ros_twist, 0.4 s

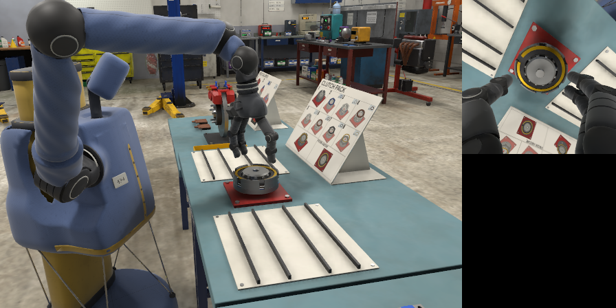R 673 -114 968, 11 2 -99, -86 50 -8, 105, tips 0 -63 177, 15 64 179, -15 64 179. Base. Camera 960 -1171 1340, -31 90 -32, 95 32 -3

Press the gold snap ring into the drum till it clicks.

twist: {linear: {x: -0.074, y: -0.015, z: 0.128}, angular: {x: 0.10, y: -0.51, z: 0.00}}
gripper: {position: 0.144}
thumb: {thumb_x: 0.000, thumb_y: -0.028, thumb_z: -0.002}
index: {index_x: 0.000, index_y: 0.020, index_z: 0.000}
middle: {middle_x: 0.000, middle_y: 0.022, middle_z: 0.000}
cmd_vel: {linear: {x: 0.000, y: 0.000}, angular: {z: 0.000}}
